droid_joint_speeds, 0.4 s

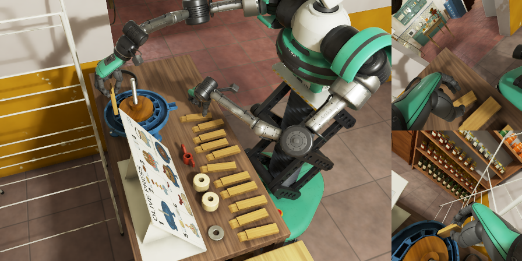R joints 79 34 -60 71 46 -75 40, 684 -217 203, 1 0 -100, 99 -15 1, 10, tips 16 34 124, 24 59 126, 6 60 125, -10 43 56, -22 42 51. L joints 54 10 -67 88 73 -73 -44, 368 -141 49, 0 0 -100, 32 95 0, 35, tips 15 -22 124, 24 -72 125, 6 -72 125, -10 -40 66, -21 -39 60. Torso joints 271. Base. Camera 877 710 1018, -33 -59 -74, -88 47 2

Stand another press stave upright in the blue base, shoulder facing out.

[0.00, 0.00, 0.00, 0.00, -0.01, -0.01, 0.02, 1.00, 0.000, 0.000, 0.000, 0.000, 0.000, 0.000, 0.000, 0.000, 0.000, 0.000, 0.000, 0.000, 0.000, 0.000, 0.000, -0.01, 0.00, -0.01, -0.02, -0.01, 0.02, -0.02, 0.63, 0.000, 0.000, 0.000, 0.000, 0.000, 0.000, 0.000, 0.000, 0.000, 0.000, 0.000, 0.000, 0.000, 0.000, 0.000, 0.000, 0.000, 0.000, 0.000]
